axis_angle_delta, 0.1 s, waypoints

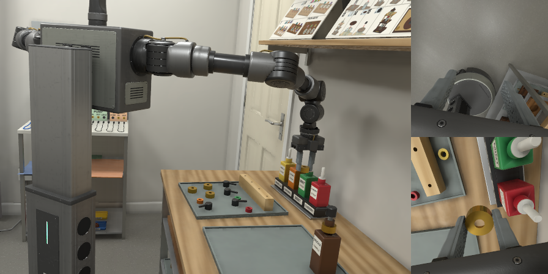R 420 -680 189, 0 1 -100, 68 -73 -1, 37. L 427 483 234, 0 0 -100, 70 -72 0, 68. Base. Camera -993 -975 598, 87 44 -22, 47 -88 7

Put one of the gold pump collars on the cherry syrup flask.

right position: 3.8 -5.5 3.5; rotation: -0.07 0.04 1.00 8.1; gripper: 0.1
left position: 0.0 0.0 0.0; rotation: -0.83 -0.01 0.56 0.2
base: 0.0 0.0 0.0
